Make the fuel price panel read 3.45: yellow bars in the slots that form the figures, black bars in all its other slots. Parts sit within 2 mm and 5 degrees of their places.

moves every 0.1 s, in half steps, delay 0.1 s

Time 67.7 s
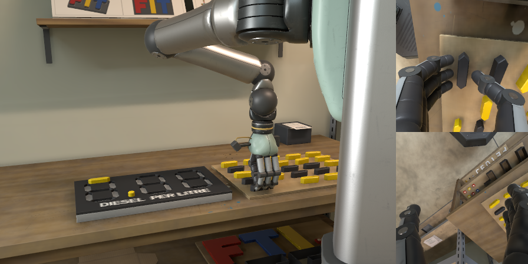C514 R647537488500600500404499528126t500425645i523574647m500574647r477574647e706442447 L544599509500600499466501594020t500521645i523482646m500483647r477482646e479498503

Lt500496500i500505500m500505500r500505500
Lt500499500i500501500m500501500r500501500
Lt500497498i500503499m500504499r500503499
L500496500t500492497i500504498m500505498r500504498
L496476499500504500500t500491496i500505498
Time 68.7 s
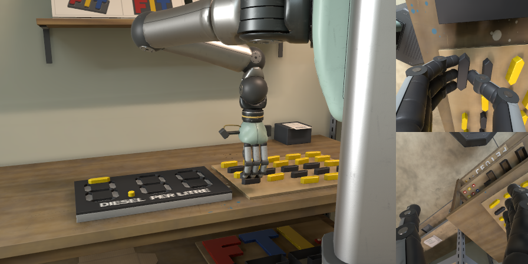C514 R647537488499600500404499528126t500425645i523574647m500574647r477574647e706442447 L533588508500600500488500599012t500516644i523487646m500487647r477487646e467492492

L390490491500538500500
L390496489500538500500
L392498489500538502500
L393498492500538502500
L391498491500538500500
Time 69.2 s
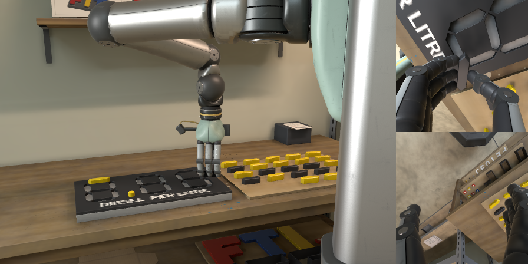C514 R647537488499600500404499528126t500425645i523574647m500574647r477574647e706442447 L503587506500600500523500597012t500516645i523487646m500487647r477487646e450489464

L392498489500538500500e476494409
Re498504502 L390498489502538502500e483498419
L392498489502538502500e492496433
L391498491500538500500e496492444
L391500491500538500500e496494454
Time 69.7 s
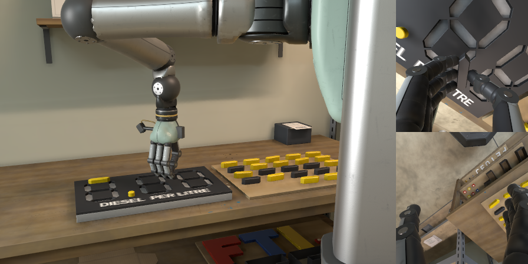C514 R647537488500600500404499528126t500425645i523574647m500574647r477574647e706442447 L469587504500600500558500581012t500516645i523487646m500487647r477487646e446487443

L392500489500540500500e496494460
L392498489500540500500e498494471
L392496489500538502500
L393496492502538502500
L393498492500538500500
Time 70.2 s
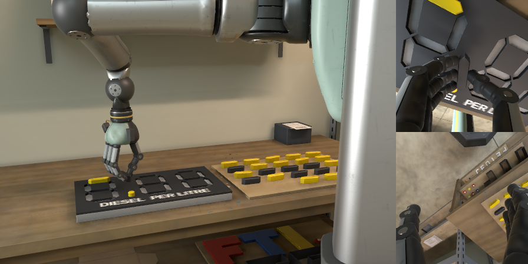C514 R646537488500600500404499528126t500425645i523574647m500574647r477574647e706442447 L443587502500600500581500558012t500516645i523487646m500487647r477487646e446484435

L394498490500538500500
L418498493502536500500
L444498494502530502500
L475498495500518502500
L493496496
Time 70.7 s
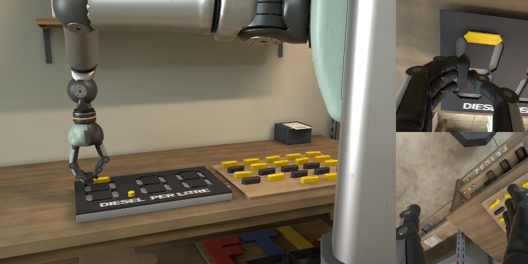C514 R646537488500600500404500528126t500425645i523574647m500574647r477574647e706442447 L423587500500600500594500533012t500516644i523487646m500487647r477487646e446482438

hold
hold
hold
hold
L494506509500498500500
L490514518500496500500
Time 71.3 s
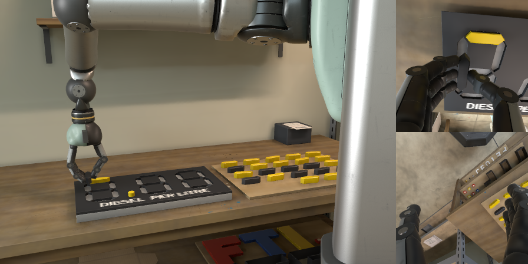C514 R647537487500600500404499528126t500425645i523574647m500574647r477574647e706442447 L422588501500600500594500533012t500516644i523487646m500487647r477487646e446482440

L493518515
L494518507
L498516502
L500514498
L502510498
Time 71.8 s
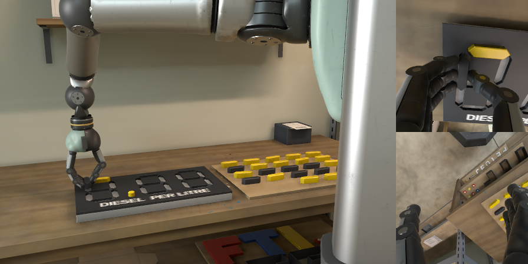C514 R647537488500600500404500528126t500425645i523574647m500574647r477574647e706442447 L421593504500600500594500534012t500516644i523487646m500487647r477487646e446484445

L503508497
L500504498
L500500500
L500500500
hold
hold
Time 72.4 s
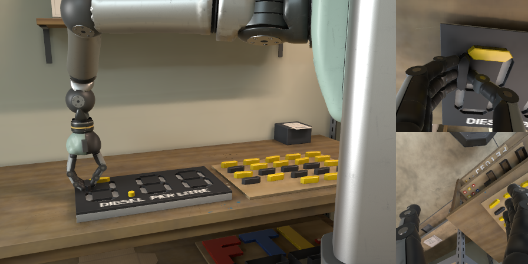C514 R647537488500600500404499528126t500425645i523574647m500574647r477574647e706442447 L421594504500600500594500534013t500517645i523486646m500486647r477485646e446484446

Lt500495498i500502499m500503499r500502499
L500500498t500499500i500501500m500501500r500501500
Lt500501500i500499500m500499500r500499500
Lt500501500r500499500
Lt500501500i500499500m500498500r500499500
Lt500502500i500498500m500498500r500498500
Lt500506500i500494500m500494500r500495500
L501496496t500511500i500488500m500488500r500492500
L505478497500496500500t500517500i500483500m500483500r500489500
L511460498500492500500t500512500i500488500m500488500r500491500
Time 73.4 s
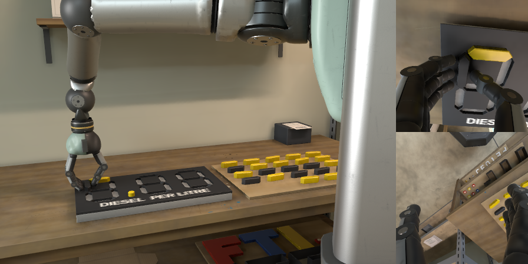C514 R646537488500600500404500528126t500425645i523574647m500574647r477574647e706442447 L421593504500600500594500535032t500526645i523476646m500476647r477478647e446484445

L533460501500486500500t500505500i500495500m500495500
L556474504500480500500t500499500m500501500
L582484507500474500500i500502500m500502500
L598490511500474500500
L606494510500474500500i500501500e500508502
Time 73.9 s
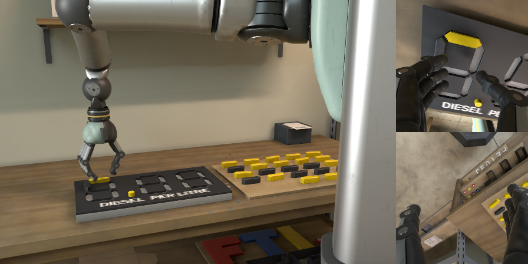C514 R647537488500600500404500528126t500425645i523574647m500574647r477574647e706442447 L440587506500600500584500555040t500530645i523472646m500472647r477472647e446482441

L607498508500476500500e499514506
L609498509500474500500
L605498508500474500500
L606498510500476500500
L608498511500474498500
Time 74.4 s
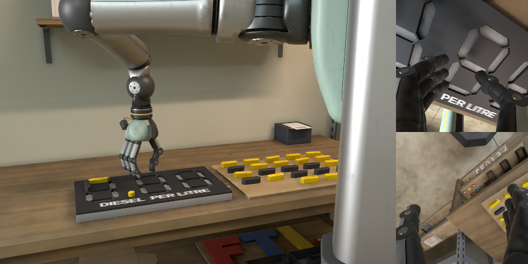C514 R647537488500600500404500528126t500425645i523574647m500574647r477574647e706443447 L470587509499600500568501573040t500530645i523472646m500472647r477472647e446485446

L608498511500474498500
L604498510500474500500
L604498510500474500500
L607498508500474500500
L607498508502476500500
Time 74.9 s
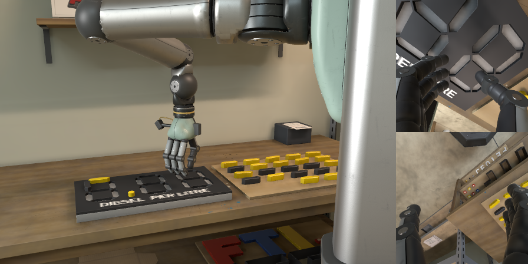C514 R647537488500600500404500528126t500425645i523574647m500574647r477574647e706443447 L496587512499600500551500586040t500530645i523472646m500472647r477472647e450488463

L606498510502476500500
L606498510500474500500e543510595
L606498510500474500500
L608496513500474500500
L609500509500474498500e572506593
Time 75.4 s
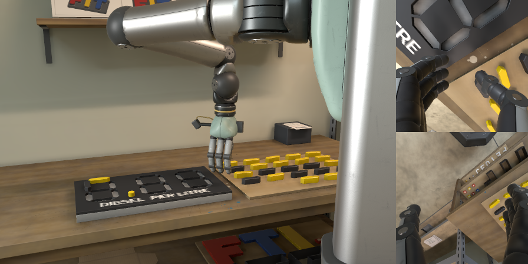C514 R647537488500600500404500528126t500425645i523574647m500574647r477574647e706442447 L524587516499600500529500596040t500530645i523472646m500472647r477472647e463492488

L609498509500474498500e582490593
L605498508500474500500e587478588
L604496510500474500500e597476582
L608496511500474500500e605476576
L608498511502474500500e609478566
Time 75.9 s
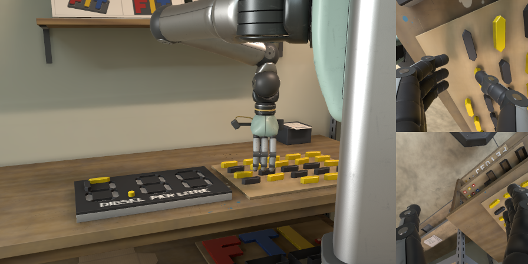C514 R647537488500600500404500528126t500425645i523574647m500574647r477574647e706442447 L556587519499600500503500600040t500530645i523472646m500472647r477472647e488487511

L606500510502474500500e605492555
L605506508500474498500e601506544
L601514507500476498500
L580518507500478498500
L554520503500480500500
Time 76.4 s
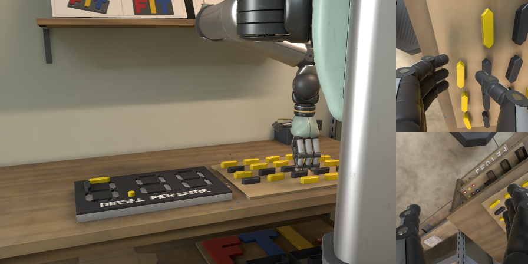C514 R647537488499600500404499528126t500425645i523574647m500574647r477574647e706442447 L580589522499600500482500598040t500530645i523472646m500472647r477472647e514488521

L529514500
L506504499500496498500
hold
hold
hold
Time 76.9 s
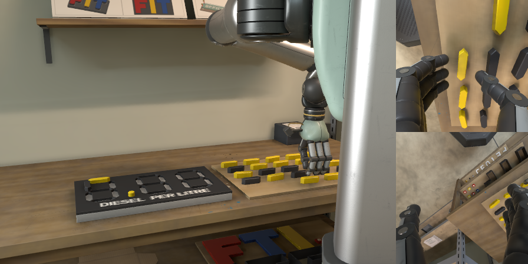C514 R647537487500600500404499528126t500425645i523574647m500574647r477574647e706442447 L584591522500600500476500597040t500530645i523472646m500472647r477472647e518490522

L500498498
L500508498t500497500i500503500m500503500r500503500
L500524498502502500500t500494500i500507500m500507500r500507500
L500534498t500491500i500510500m500510500r500510500
L500528498t500489500i500511500m500511500r500512500
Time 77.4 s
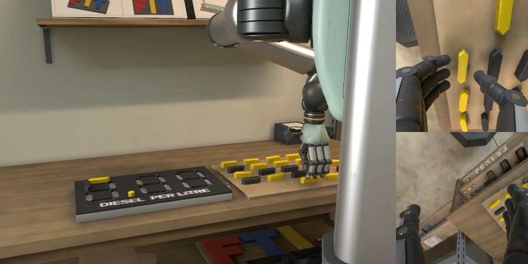C514 R647537488499600500404499528126t500425645i523574647m500574647r477574647e706442447 L584596523499600500477500597030t500525645i523477646m500477647r477478647e519493522

L500518498t500489500i500512500m500512500r500512500
Lt500490500i500505500m500505500r500505500
Lt500496500i500505500m500505500r500505500
Lt500499499i500501499m500501499r500501499
Lt500496498i500503499m500503499r500504499
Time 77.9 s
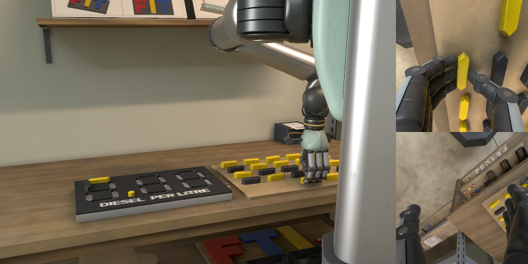C514 R647537487499600500404499528126t500425645i523574647m500574647r477574647e706442447 L584598522499600500477500597013t500517645i523486647m500486647r477486647e519494522

Lt500492496i500504498m500505498r500505498
L498486498500498500500t500491496i500504498
L495464497500494500500t500491496i500505498m500505498r500505498
L480452496500486500500t500491497
L456456495500476500500t500492497e457468493
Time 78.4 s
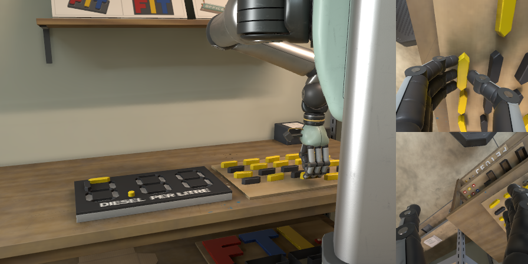C514 R647537488499600500404499528126t500425645i523574647m500574647r477574647e706442447 L581591522499600500470500595012t500516644i523486646m500487646r477487647e517491521

L429466495500468500500e435458486
Re500502502 L404476492500466500500e413466475
L394486490500466500500e399482464
L390492489500466500500
L390498489500466502500
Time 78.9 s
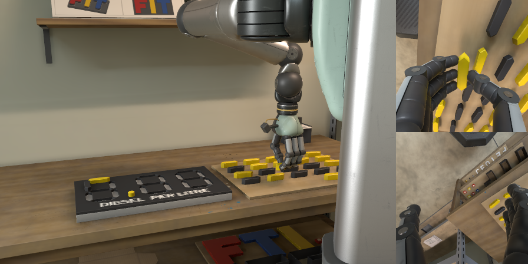C514 R647537488499600500404499528126t500425645i523574647m500574647r477574647e706442447 L558587520500600500444500583012t500516644i523486646m500487646r477487647e492484513

L394500490500468502500
L393500492500466500500
L392498489500466500500
L392498489500466502500
L394498490500466502500
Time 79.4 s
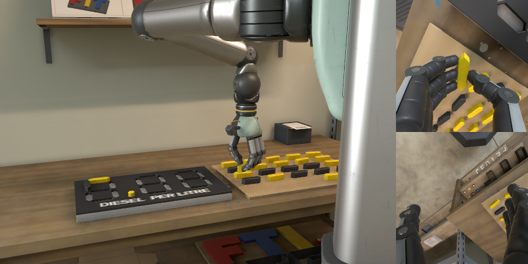C514 R647537488499600500404499528126t500425645i523574647m500574647r477574647e706442447 L528587518500600500421500561012t500516644i523486646m500487646r477487647e467486493

L394498490500466500500
L392498489500466500500
L394498490500468502500
L393498492502466502500
L394498490502466502500
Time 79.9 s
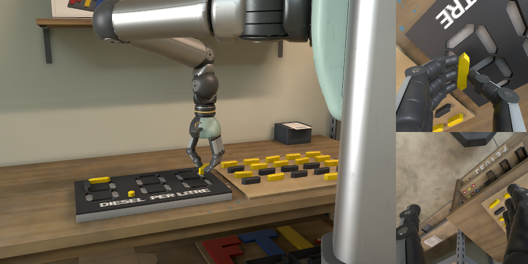C514 R647537488499600500404499528126t500425645i523574647m500574647r477574647e706442447 L499587516500600500406500533012t500516644i523486646m500487646r477487647e452488468

L394498488500466500500e477512426
L394498490500466500500e482514431
L394498490500466502500
L396498490500468502500
L396498490500466502500e493490466
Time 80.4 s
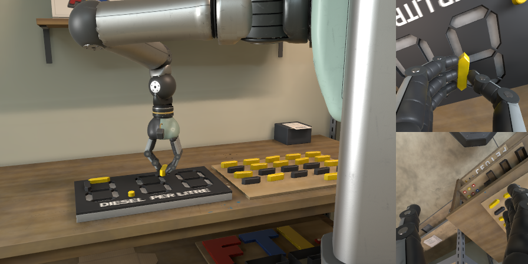C514 R646537488500600500404499528126t500425645i523574647m500574647r477574647e706442447 L469587514500600499400500501012t500516644i523486646m500487646r477487647e447491450

L396498490502466500500
L392498489502466500500
L408496491500468502500
L428496493500470502500
L458498495502478502500
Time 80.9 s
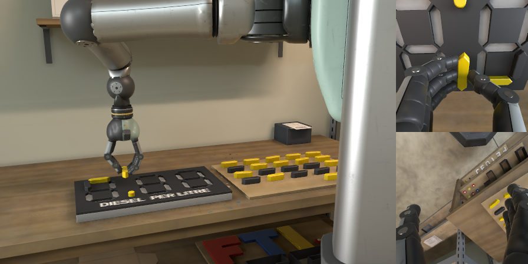C514 R646537488500600500404500528126t500425645i523574647m500574647r477574647e706442447 L442587512500600499405500469012t500516644i523486646m500487646r477487647e446489445

L484498497
hold
hold
L502498498500500500500
hold
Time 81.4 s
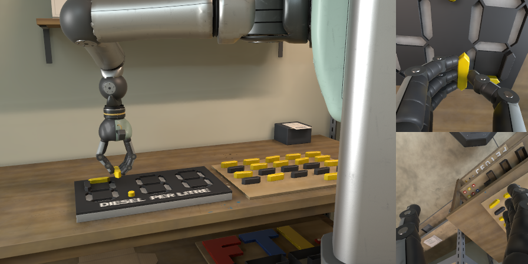C514 R647537488500600500404499528126t500425645i523574647m500574647r477574647e706442447 L441587512499600500406499467012t500516644i523486646m500487646r477487647e446489444

hold
L489506494500502500500
L479514491
L483518492
L491520494
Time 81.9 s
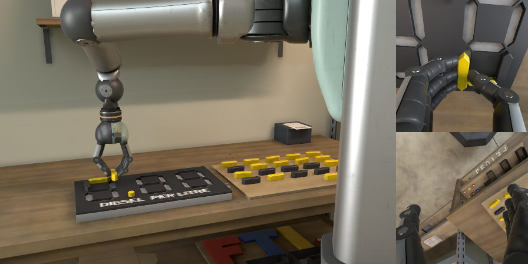C514 R647537488500600500404500528126t500425645i523574647m500574647r477574647e706442447 L438590511500600499405499468012t500516644i523486646m500487646r477487647e446489445

L497518495
L500514498
L503510497
L501508496
L501504496
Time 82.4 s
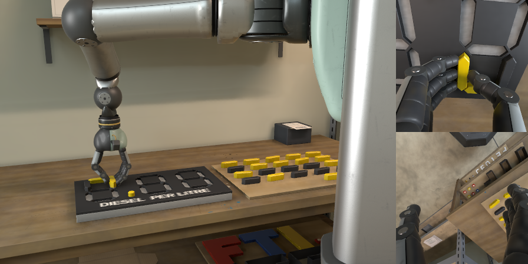C514 R647537488500600500404499528126t500425645i523574647m500574647r477574647e706442447 L437594511500600499405499468012t500516644i523486646m500487646r477487647e446489446

L503500497
hold
hold
Lt500494498i500504499m500504499r500504499
L500500498t500498500i500501500m500501500r500501500
Lt500501500i500499500m500499500r500499500
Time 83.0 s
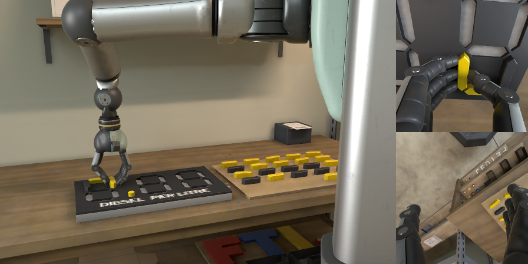C514 R647537488500600500404499528126t500425645i523574647m500574647r477574647e706442447 L438595510500600500405499468012t500517644i523486646m500487646r477488646e446489446

hold
Li500499500m500499500r500499500
Lt500501500i500498500m500498500r500498500
Lt500503500i500496500m500496500r500496500
L502496498500502500500t500508500i500491500m500490500r500489500
L504478499500504500500t500513500i500486500m500485500r500484500
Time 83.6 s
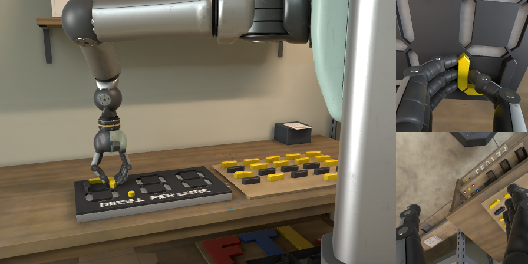C514 R647537488500600500404500528126t500425645i523574647m500574647r477574647e706442447 L438595510500600500405499468017t500519644i523484646m500484646r477485646e446489446

L510458500500508500500i500489500e501504486
L530460502500518500500t500506500i500494500m500493500r500493500
L554476505500528500500m500498500
L578486509500532500500
L593490514500534500500
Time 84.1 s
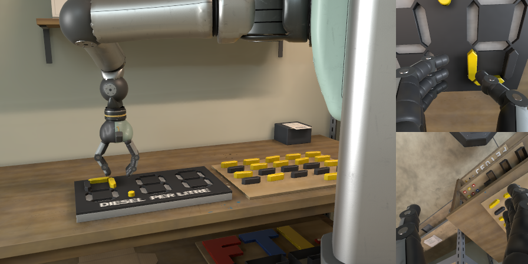C514 R647537487500600500404500528126t500425645i523574647m500574647r477574647e706442447 L446587512499600500401499484041t500530645i523472646m500472646r477471646e446489445

L601494514500534500500
L603498514500532500500
L601498514500532498500
L604498512500534498500
L600498511500532500500
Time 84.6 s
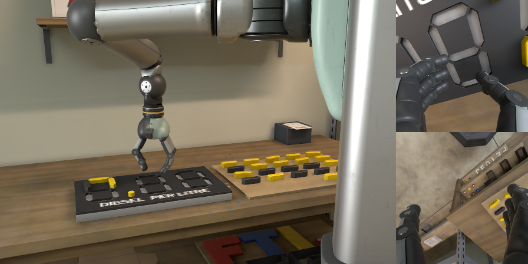C514 R647537488500600500404500528126t500425645i523574647m500574647r477574647e706442448 L473587516499600500401499515041t500530645i523472646m500472646r477471646e448488455

L603498514500532500500
L601498514498532498500
L601498514498534498500
L601498514500534500500
L602498512500532500500
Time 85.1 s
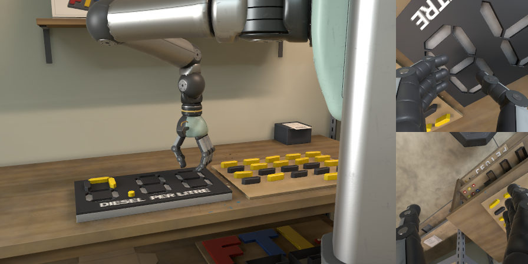C514 R647537488500600500404500528126t500425645i523574647m500574647r477574647e706442448 L501587520500600499411500545041t500530645i523472646m500472646r477471646e455489474

L604498512500532500500e547500586
L601496514500532498500e556498584
L601496515500532498500e561498580
L602498512500532500500e569500580
L602498512500534500500e575498578
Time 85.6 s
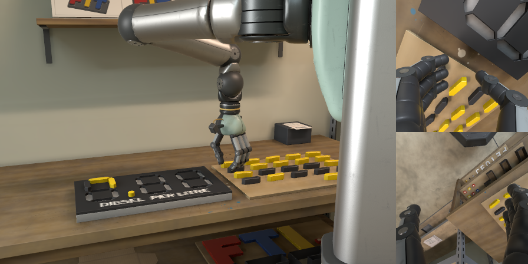C514 R647537488500600500404500528126t500425645i523574647m500574647r477574647e706442447 L528587524500600500428500570041t500530645i523472646m500472646r477471646e470489497

L601500514500534500500
L601506514500532498500
L596516512500530498500
L578524509500530500500
L556526506500526500500
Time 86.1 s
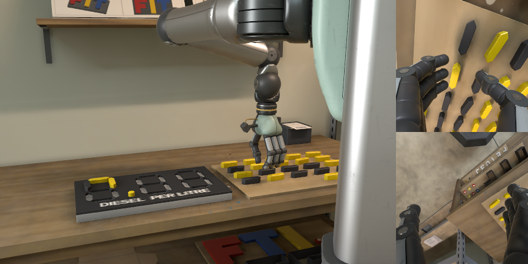C514 R647537488500600500404500528126t500425645i523574647m500574647r477574647e706442447 L555589528500600499453500588041t500530645i523472646m500472646r477471646e492491513

L528516502502516498500
hold
hold
hold
L498514500t500499500i500501500m500501500
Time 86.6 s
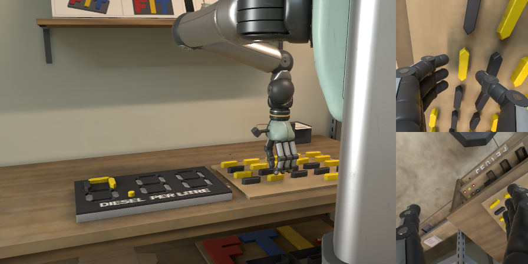C514 R647537487500600500404499528126t500425645i523574647m500574647r477574647e706442447 L560592529500600500462500592041t500530645i523472646m500472646r477471646e495492514

L498528500500498500500t500495500i500505500m500504500r500504500
L498528500t500492500i500508500m500508500r500508500
L498520498t500489500i500511500m500510500r500511500
Lt500489500i500511500m500511500r500511500
L498500498t500489500i500511500m500511500r500511500
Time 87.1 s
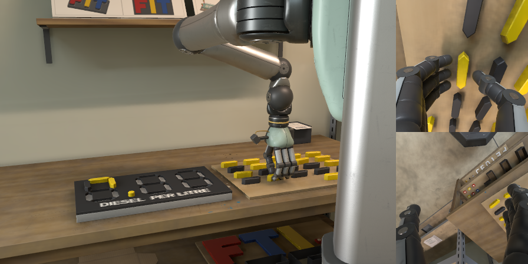C514 R647537488499600500404499528126t500425645i523574647m500574647r477574647e706442447 L560598529500600500461500592025t500522645i523481646m500479646r477479646e496495514

Lt500498500i500501500m500501500r500500501
Lt500495498i500502499m500502499r500501499
Lt500493497i500503499m500502499r500502499
L500496498t500491497i500504499m500504499r500504499
L498476498i500505499m500504499r500504499
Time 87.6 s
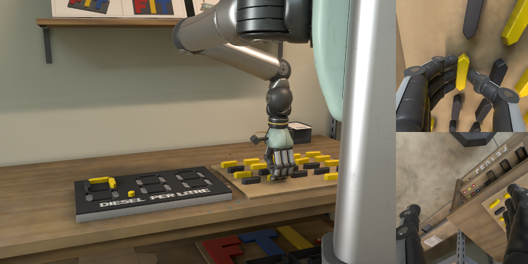C514 R647537488499600500404499528126t500425645i523574647m500574647r477574647e706442447 L560598529500600500461500592013t500515644i523486646m500485646r477484646e496495514

L491454496m500505499r500505499
L469452491i500506498
L448460485e452472475
L423472479498502500500
L405482476
